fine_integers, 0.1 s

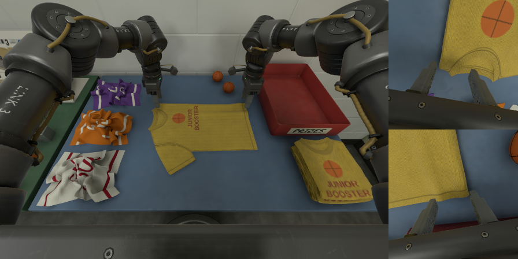R 643 -232 856, -10 0 -100, 100 0 -10, 56. L 644 160 857, -9 0 -100, -100 0 9, 56. Base. Head 0 54. Camera 122 -1 1359, 58 0 -81, 0 -100 0
64317,-23173,85573,-21679,-21718,1077,5632,64358,16014,85686,21724,-21737,-1034,5574,0,0,0,-14,9489

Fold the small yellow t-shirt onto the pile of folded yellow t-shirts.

63107,-23173,86352,-21815,-21854,800,5632,63148,16014,86365,21859,-21873,-757,5574,-1,0,5,-24,9489
